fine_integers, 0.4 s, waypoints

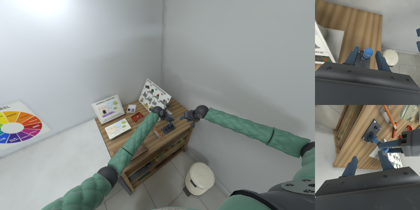R 694 -356 204, 45 26 -85, 17 91 37, 60. L 780 -271 149, 24 -64 -73, -94 -35 0, 50. Base. Camera 145 -24 930, 72 -14 -68, -20 -98 0
69406,-35646,20366,3508,26478,4559,6025,78003,-27137,14944,21297,-14740,8314,4986,0,0,0

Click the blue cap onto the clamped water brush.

69431,-35653,20339,3511,26474,4570,6025,77729,-26500,18288,21286,-14772,8400,6399,-2,0,-2
